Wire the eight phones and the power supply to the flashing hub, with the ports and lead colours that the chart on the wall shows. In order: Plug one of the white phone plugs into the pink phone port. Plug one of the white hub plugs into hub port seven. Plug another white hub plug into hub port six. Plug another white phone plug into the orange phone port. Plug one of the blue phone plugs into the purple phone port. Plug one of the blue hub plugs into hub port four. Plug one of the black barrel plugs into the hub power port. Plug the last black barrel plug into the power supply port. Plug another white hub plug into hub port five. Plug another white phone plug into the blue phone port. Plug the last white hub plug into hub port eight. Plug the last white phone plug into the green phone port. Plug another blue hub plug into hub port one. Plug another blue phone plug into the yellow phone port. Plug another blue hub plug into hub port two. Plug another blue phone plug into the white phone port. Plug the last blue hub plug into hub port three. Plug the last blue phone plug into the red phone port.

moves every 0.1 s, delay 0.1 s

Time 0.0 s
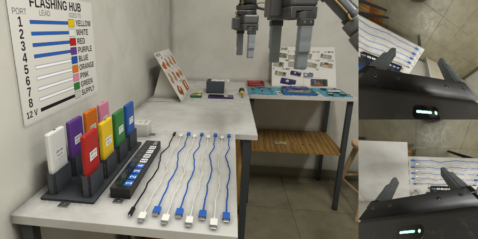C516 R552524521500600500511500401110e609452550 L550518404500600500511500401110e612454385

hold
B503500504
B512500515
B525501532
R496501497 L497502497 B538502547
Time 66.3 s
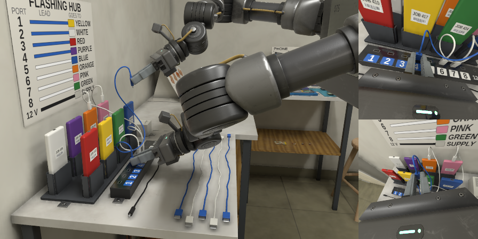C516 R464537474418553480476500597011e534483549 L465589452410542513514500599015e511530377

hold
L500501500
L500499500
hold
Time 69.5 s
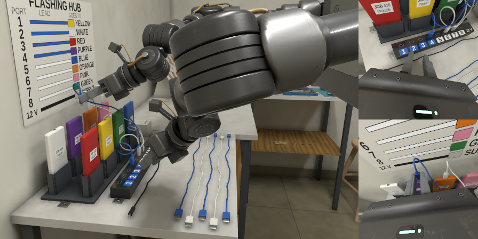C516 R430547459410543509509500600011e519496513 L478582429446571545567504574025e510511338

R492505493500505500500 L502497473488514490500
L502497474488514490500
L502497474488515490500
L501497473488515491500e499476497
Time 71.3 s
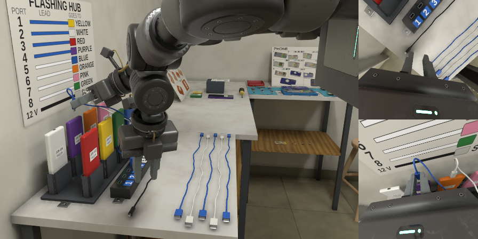C516 R427550456411543514515500599011e518500503 L479579405489595529593500537025e511489333

R500509496
R500509499
R500508500
R500508500
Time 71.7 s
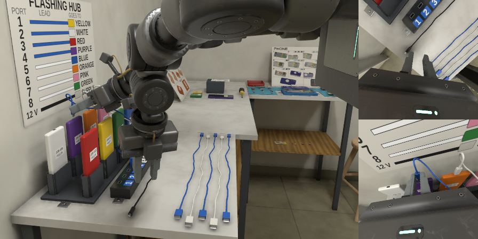C516 R426553454411542514515500599011e518502501 L479579405489595529593500537025e511489333

R500508500
R500509500
R500512500
R500514500
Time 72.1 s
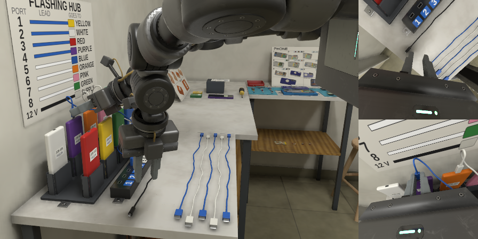C516 R426554454410541514516500599011e518503500 L480579405489595529593500537025e511489333

R500514500
hold
R500508500
R499505500
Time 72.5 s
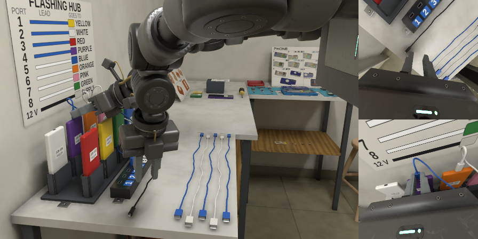C516 R427556454410540514516500599011e519504500 L480578405489595529593500537025e511489333

R499503501
hold
hold
hold
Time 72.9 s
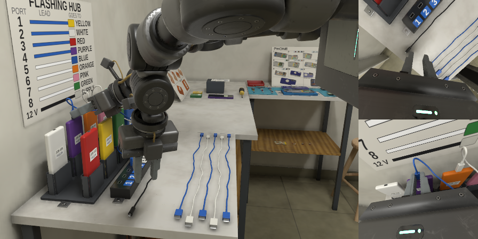C516 R427556454410542514515500599011e518504500 L480579405489595529593500537025e511489333

R499501500
R499499500
R499498500
hold
hold
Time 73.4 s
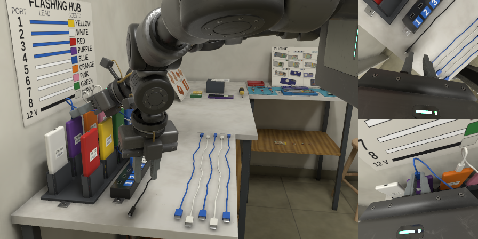C516 R426556454411543514515500599011e518503500 L479579405489595529593500537025e511489333

hold
R501499500500500501510
R501500500500500501508
hold
hold
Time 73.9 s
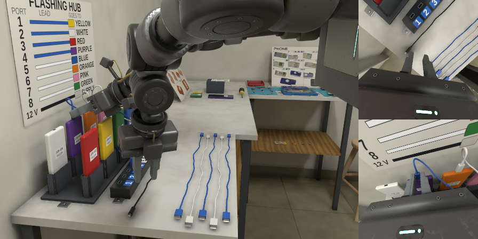C516 R426555454410542514515500599019e518503500 L479579405489595529593500537025e511489333

hold
hold
R504498500
R508495499
R515492499500499499500 L500501500499501500500
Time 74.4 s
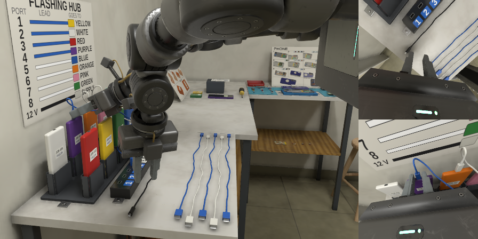C516 R427555454410542514515500599019e518503500 L479579405489595529593500537025e511489333

R521491501500498499500 L499502500496502500497
R528492506501495497500 L498503500493505499500
R533496513501492495500 L497504500490507499500
R535502521502488493500 L496506500487509499500
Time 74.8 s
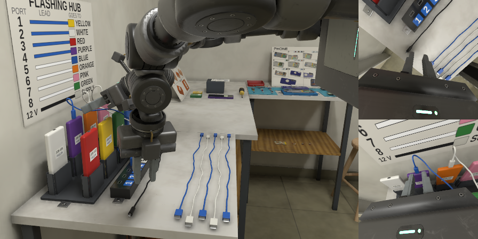C516 R436552455411544510511499599019e519502507 L479580405491597524594501533022e510488336

R536508527502485491500 L496507500485510499500
R536512530503482489500 L495507499483511499500
R537513532502481489500 L495507499483511498500
R537512532502481489500 L495506499483511498500
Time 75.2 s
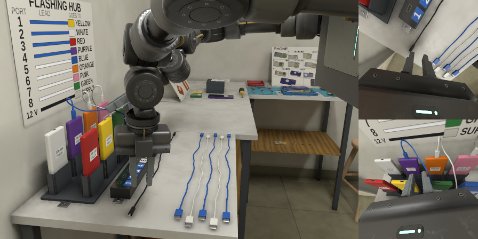C516 R449555465416554494490496599019e523499527 L477583404494600505598504519022e506486350

R538513533502481489500 L495506498484511498497
R539512533503481488500e531490552 L494506498484511499497
R539513532503481489500e532493548 L494506498484510499500
R538512532503481489500e533493543 L494506499483511499500
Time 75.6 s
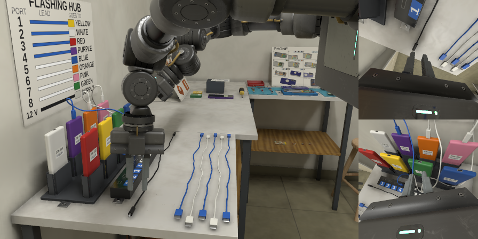C516 R464559477428566477466496594019e534496549 L475585404496599485600504504019e505485367

R537513532503481488500 L494505499483511499500
R533512532504482488500 L495504500485510499500
R528514530507484488500 L495503499488508499500
R521514527510486489500 L497503498491506499500
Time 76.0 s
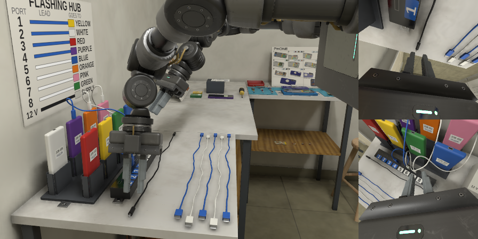C516 R477564490445576466444498583019e545494563 L473587404495594465599502490019e506488385

R515514525513487489500 L497503498494504499500
R511514524514488490500 L499501499497502500500
R508514524515488490500
R507514525516489490500
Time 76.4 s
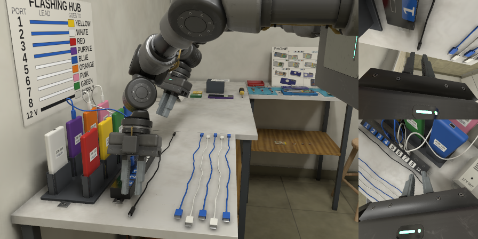C516 R483570499462588471430493572019e547490565 L472588403494591459599500485019e508491392

R507514525516489490500 L500500500
R508513524516489490500
R507513524516489490500e484487480
R507512525517489490500e483488478
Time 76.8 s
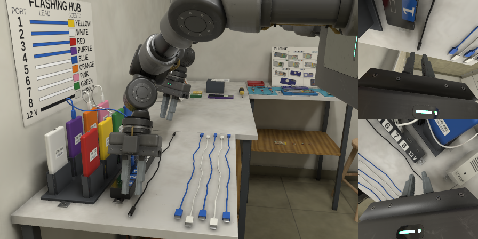C516 R486575509477596486419489558019e542486560 L472588403494591459599500485019e508490392

R507513525517489490500
R507512525516489490500
R507512525516490490500
R507511526516490490500
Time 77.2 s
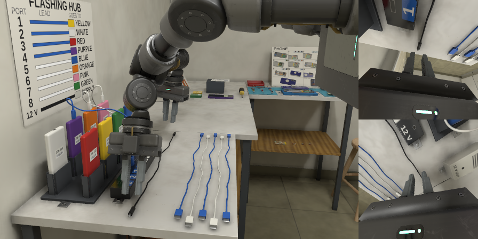C516 R488580519491599505410489543019e536483552 L472588403494591459599500485019e508490392

R507511525516489491500
R506511525516489491500
R506511524516489490500
R505510523515490491500
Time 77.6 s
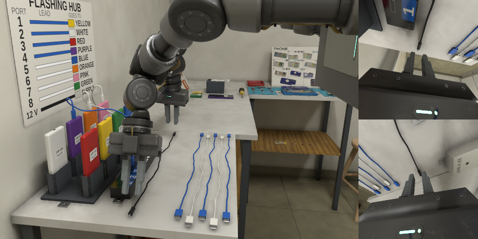C516 R491584529501597525404494528019e531484543 L472588403494591459599500485019e508490392

R504508519512491493500
R503506514509494495500
R503503510506496496500
hold
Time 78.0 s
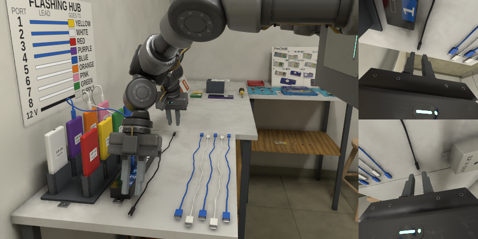C516 R492587535506592540402499517019e527487536 L472588403494591459599500485019e508490392

R501500502
R500500500501500500500
hold
hold
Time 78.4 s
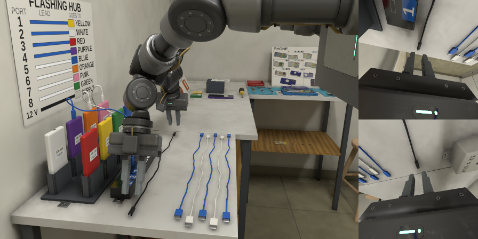C516 R492588536507591542401500516019e526487534 L472588403494591459599500485019e508490392

R500503500 L500503499499500500500
R500507500 L500507499
R500513500 L500513499
R499518500 L499517499
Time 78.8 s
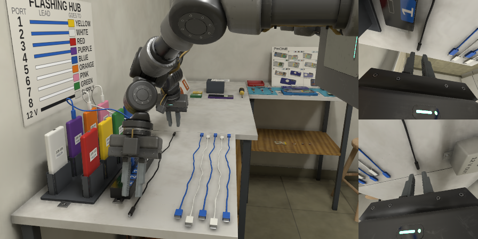C516 R492589536507590542401500516019e526488534 L472589403494591458599500485019e508492393

R499519499 L499519499
R499517499500499501500 L500518499
R500512500 L500513500
R501508500 L500508500
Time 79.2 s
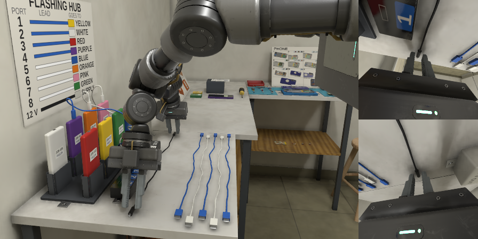C516 R492596536507590542401500516019e525493532 L472596403494591458599500485019e508497394

R501504500 L500503501
L500501500
hold
R500500500500500500481 L500500500500500500481
hold
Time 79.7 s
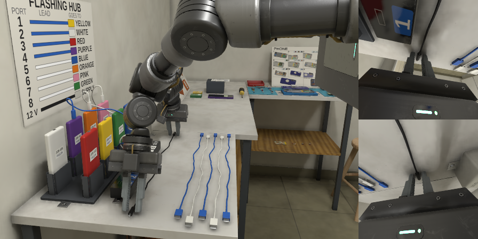C516 R492598536506590542401500515019e525495532 L472598403494591458599500485019e508499395

hold
hold
hold
hold
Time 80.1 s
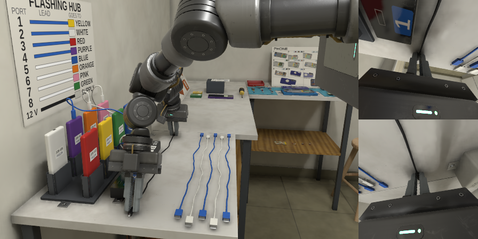C516 R492598536506590542401500515008e525495532 L472598403494591458599500485008e508499395

R500497500 L500497500
R500494499499500500500 L500495500
R499488497496501501500 L500490501503499500500
R499485495493502501500 L501485504506498499500
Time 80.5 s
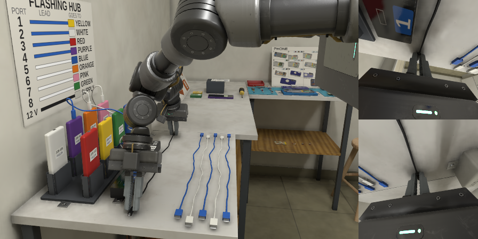C516 R492597536506591542401500515008e525494533 L472597403494591458599500485008e508498395

R499481492489503502500 L501481508511498498500
R499480490485503503500 L502480511515497498500
R497480491482505505500 L502481514518496499500
R496482493482507506500 L503483517520494500500
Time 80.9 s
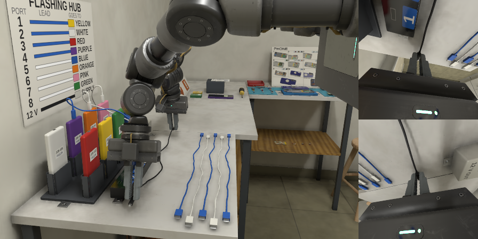C516 R491590534505595530402499519008e529488540 L472591406496595469599500487008e506491387

R496485497483510507500 L504487520520492501500
R496487500483512508500 L503489522520491502500
R496489503484513508500 L503492523519490503500
R495489504484513508500 L504493524519490503500
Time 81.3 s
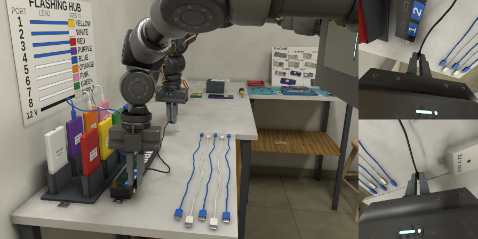C516 R490584532498600507405496531008e537485554 L473585413496600494600504497008e505487371

R495489504485514509500 L504493524519490503500
R495489504485514509500 L503492523519490503500
R495489504485514509500 L503492523519489503500
R495489505484513509500e530505525 L503492523519489503500
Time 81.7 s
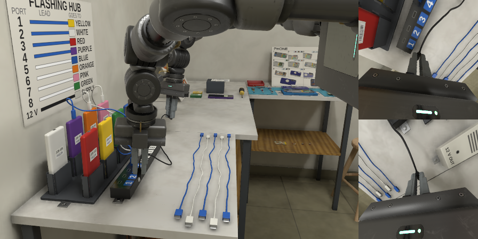C516 R488580533486598488413494548008e548487566 L474582422491598518599507512008e505489359

R495488505484513509500e530507523 L503492523519490504500e504512474
R494487505485513509500 L503492523519490504500e503514477
R494488505485513509500 L503490523519490504500
R492491505486513510500 L503491522519490503500
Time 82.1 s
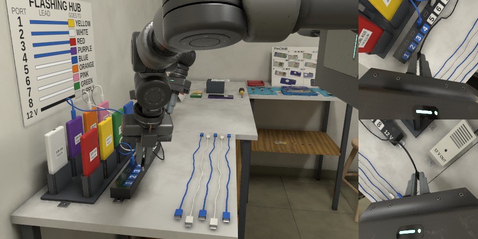C516 R486575535472592472423496564008e560490575 L475579431482590539596507528008e506494349

R488493505487513511500 L502491523518489503500
R485494504489513513500 L502492525518489504500
R482496505490513514500 L502493531517488505500
R481499505490514515500 L503495537515487506500
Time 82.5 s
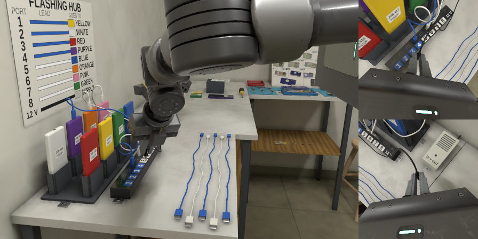C516 R481572537454581464436498577008e569495581 L476575440471577556591503542008e508502343

R480499505491514516500 L504497547513486507500
R480500505491513516500 L503500554511485508500
R480499506491513516500 L503501559510484509500
R480500506492513516500 L503501561510483509500e502530560
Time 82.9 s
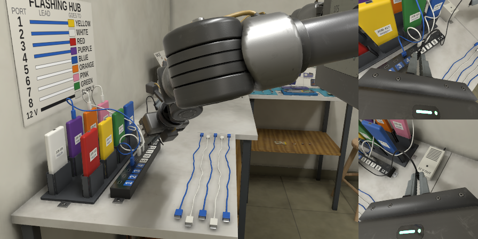C516 R474572539433565465451497587008e575502584 L477574457455564562581501558008e507513351

R479501505493515515500 L504502560509483509500
R479504505494515512500 L502502557509483508500
R480507503496515509500 L498504551508483507500
R481509502497514506500 L492505543506483506500
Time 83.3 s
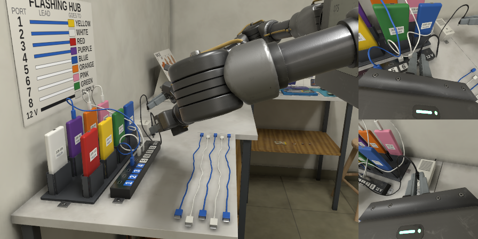C516 R466572541416548473469499595008e575510583 L478575480435550557566501575008e509524374

R485508500499512503500 L488507532503484505500
R490507500500508501500 L485507522502487503500
L487506512501490502500
R498501499500502500500 L490504506500494501500
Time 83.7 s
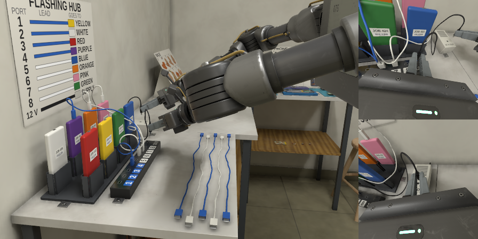C516 R460575542411543486484500599008e571515579 L474577493421543545549499587008e515530394

L495502502
R500500499 L497500500500499500500
hold
L500500500
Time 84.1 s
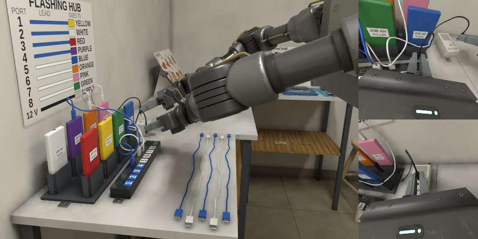C516 R460575542410543487486500599008e570515579 L471579495419542540544499590008e517531399

hold
hold
hold
R500502497500499501500 L501505502499500500500
R500505495500499503500 L502511505
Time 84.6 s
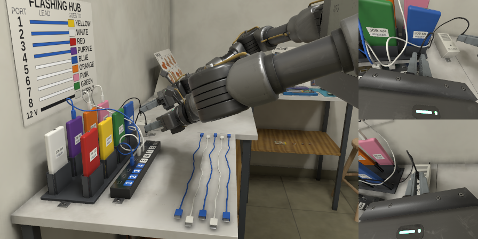C516 R460576542411543487486500599008e570515579 L471579495419542540544499590008e517531399

R500509493 L503515506499499501500
R500510495 L503514505
R500509496 L503511503500500500500
R500508498e497501498 L501509500
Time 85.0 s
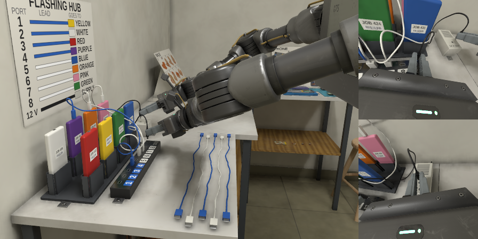C516 R459578540410540486485500599008e570518578 L472583497418542539543501590008e519532403

R500508499 L500508499
R500508500 L500508499
R501508500 L500509500
R501511500 L501511500
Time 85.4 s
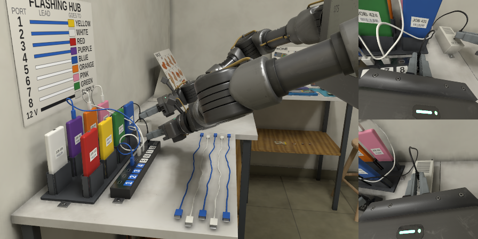C516 R460581539409540486485500599008e568519577 L472586497418542539544500590008e520534403

R501513500 L501513500
R501516500 L501515500
R501515500 L500515500
hold
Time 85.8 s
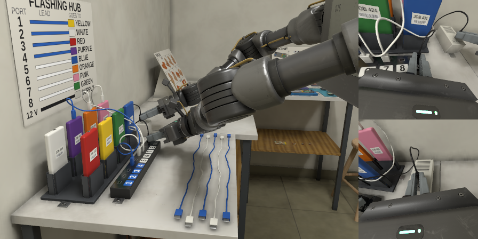C516 R460582539408538487485500599008e568521576 L472588496417540539543500590008e521534404

R500507500 L499507501
R501503500 L499504501
hold
hold
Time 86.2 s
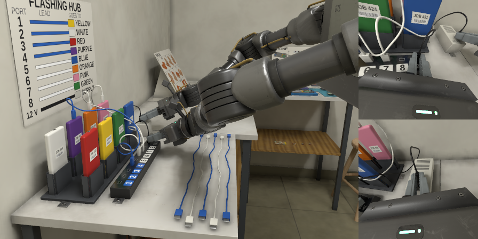C516 R460583539409539487485500599009e568521576 L472588496418541539543500590008e521534404

hold
R500500500 L499501501
R500499500 L499499501
R500498500 L499498501
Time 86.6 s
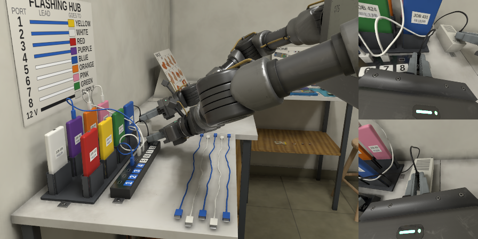C516 R460583539409540486485500599009e568521576 L472588497418542539543501590008e521534404

hold
R500498500
hold
hold
R500499500500500500510 L500499501500500501511
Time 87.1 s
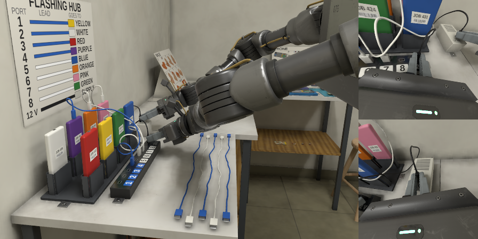C516 R459583539410541486485500599009e568520576 L472588497419543539544501590008e521534403

hold
hold
hold
hold
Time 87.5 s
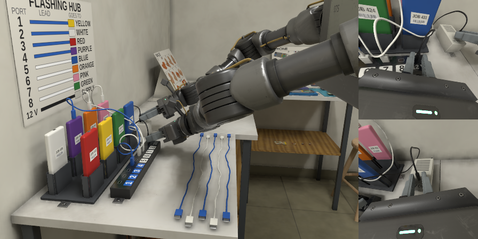C516 R459583540410541486485500599019e568520577 L472588497418542539544501590019e521534404

hold
L500500499
hold
hold
L500500500
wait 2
R504498500 L503498498
R508496501 L507495496
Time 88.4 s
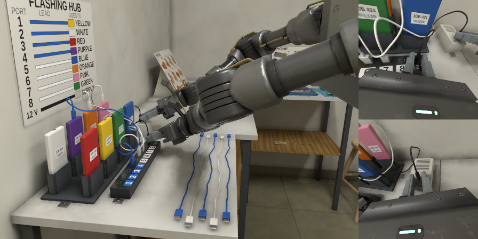C516 R459583539410541486485500599019e568520576 L472588497418542539544501590019e521534404

R515492502501499500500 L513492492500501499500
R520489502501498499500 L517489489500502499500
R524488500502495497500 L518489482500505499500
R525488498503492495500 L518489478499509499500
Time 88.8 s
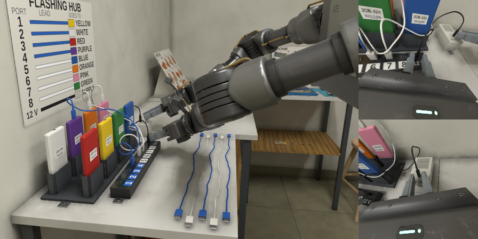C516 R464581540410541485484499599019e572518579 L476586494419543540545501589019e519533400

R523490495505488493500 L514492472498513498500
R521492493506486491500 L511494469498517497500
R519495492507484490500 L507497467498519496500
R519496491507483489500 L507498465497521496500
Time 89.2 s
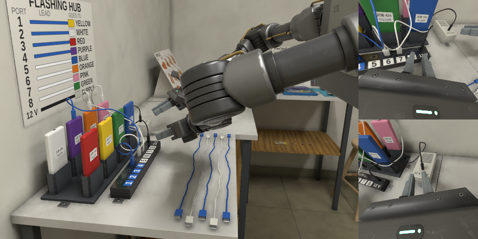C516 R473577539416550476470495595019e579511584 L482582485427545551558501581019e512528385

R519495491507482489500 L507498464496521496500
R519494491507482489500e496478501 L508498462495520496500
R520494492508482489500e494478500 L507498460493518495500
R519495492508483489500e491482498 L507498459491517494500
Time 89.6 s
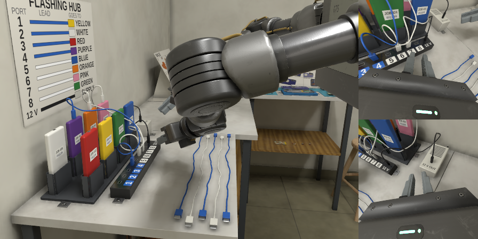C516 R481575535431563464449492585019e580504585 L485581471445552566577501563019e507518366

R520495492508483488500 L507497456488516493500
R519495493507483488500 L507497455486515493500
R520495493507482489500 L507497453485514494500
R520495493508482489500 L507497452484514494500
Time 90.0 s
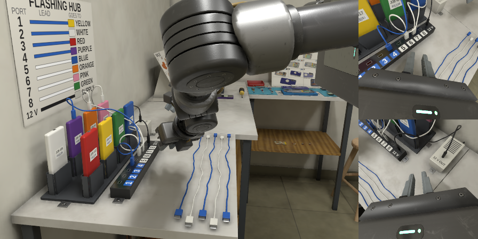C516 R488573532450576458430493571019e577497585 L488580455464564567589502546019e506505352

R520496494509484489500 L507497452484514493500
R519499494510485489500 L507497453484514493500
R520503495512487490500 L507498454484513494500e504467491
R520506496514489491500 L507500457483512495500e503468498
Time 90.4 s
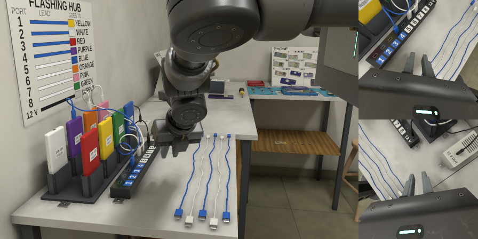C516 R496572530471586458415497553019e571492582 L491579437481579558596502528019e507491343

R520509498517491492500 L507502463482511496500
R520513499519492492500 L507505468481510497500e499482513
R519514498520493493500 L508507473480508498500e498487517
R520514498520493493500e470490477 L508508475479506499500e496490525
